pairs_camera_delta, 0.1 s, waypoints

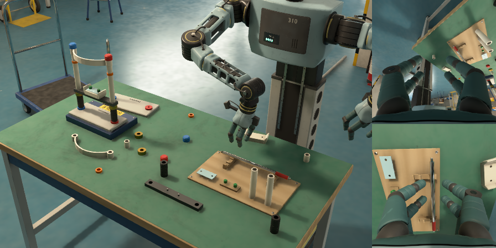R 197 55 1690, -13 78 61, 59 -43 68, 29, tips 19 -23 131, 19 23 131, -19 23 131, -19 -23 131. L 524 20 1393, -9 58 81, -97 12 -20, 44, tips 19 30 131, 19 -30 131, -19 -30 131, -19 30 131. Base. Camera 1787, 0 -85 -52

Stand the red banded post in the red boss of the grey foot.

R: position x=+50 y=+30 z=-29 rotation rx=-4.1 ry=+2.6 rz=-4.7 grip=+1 thumb thumb_x=+0 thumb_y=+0 thumb_z=+0 index index_x=+0 index_y=+1 index_z=+0 middle middle_x=+0 middle_y=+1 middle_z=+0 ring ring_x=+0 ring_y=+0 ring_z=+0 | L: position x=-1 y=+0 z=+0 rotation rx=-0.2 ry=+0.1 rz=-0.1 grip=+1 thumb thumb_x=+0 thumb_y=+0 thumb_z=+0 index index_x=+0 index_y=-1 index_z=+0 middle middle_x=+0 middle_y=-1 middle_z=+0 ring ring_x=+0 ring_y=+1 ring_z=+0 | base forward=+0 left=+0 turn_left=+0.0
